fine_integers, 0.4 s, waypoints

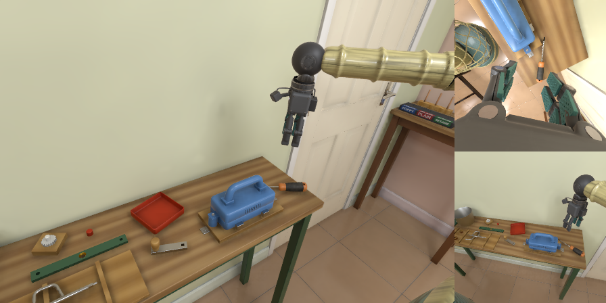R 637 -424 1126, 0 1 -100, 65 -76 -1, 60. Base. Camera 191 196 1514, 65 -54 -53, -60 -80 7
63672,-42390,112554,-29369,-10868,-34,5994,0,0,0

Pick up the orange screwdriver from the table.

63945,-51843,102597,-28043,-14010,-1,5938,20,0,-2
